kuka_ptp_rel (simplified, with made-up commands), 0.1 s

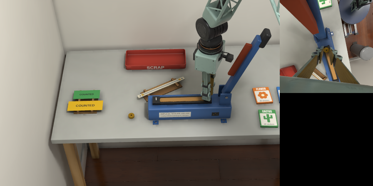R joints 59 38 119 -1 23 -34, 368 -560 118, -1 1 -100, 40 91 0, 25. Torso joints 165. Base. Camera 553 740 1486, 5 -69 -72, -100 -1 -5

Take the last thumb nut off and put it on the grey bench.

PTP_REL {A1 -0.02, A2 0.02, A3 -0.04, A4 -0.07, A5 0.06, A6 -8.79}
GRIP(21.8)
